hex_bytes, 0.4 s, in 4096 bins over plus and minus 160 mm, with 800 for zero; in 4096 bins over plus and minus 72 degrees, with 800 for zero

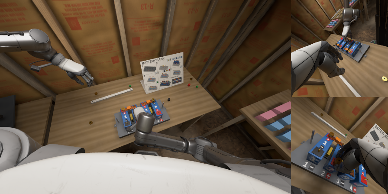R -50 636 259, 0 100 0, -33 0 94, 23, tips 15 31 134, 26 70 136, 6 70 135, -11 47 60. L -356 429 394, 1 100 0, -100 1 7, 28, tips 15 -29 134, 26 -73 136, 7 -72 135, -11 -43 71. Base. Head 5 55. Camera 762, 0 82 57, 100 0 0

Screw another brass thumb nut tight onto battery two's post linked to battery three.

7FF80D7648027FF755BA78008008007F37FC8008007F27FF8007F084F800800800800800800BB8800800800800800800800800800800800800800800800800800
